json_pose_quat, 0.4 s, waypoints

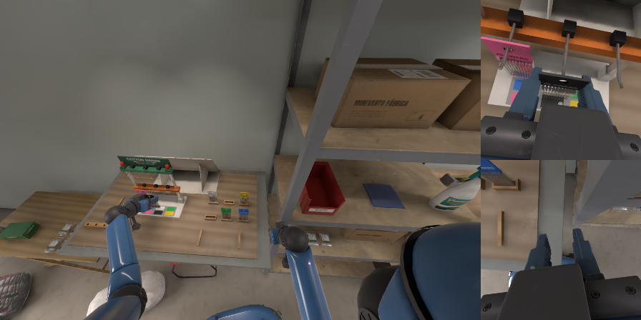R 388 -231 940, 48 -3 -88, -5 -100 1, 31. L 689 337 922, 73 -22 -64, -28 -96 0, 49. Base. Head -12 44. Camera 111 -17 1673, 71 -14 -69, -20 -98 0
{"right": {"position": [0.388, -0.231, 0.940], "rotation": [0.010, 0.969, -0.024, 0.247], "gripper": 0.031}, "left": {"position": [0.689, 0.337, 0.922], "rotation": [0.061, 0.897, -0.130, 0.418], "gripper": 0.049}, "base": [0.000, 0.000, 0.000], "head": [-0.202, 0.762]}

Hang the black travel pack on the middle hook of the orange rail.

{"right": {"position": [0.388, -0.231, 0.941]}, "left": {"position": [0.713, 0.330, 0.916], "rotation": [0.058, 0.898, -0.127, 0.418], "gripper": 0.039}, "base": [-0.001, 0.000, -0.001]}
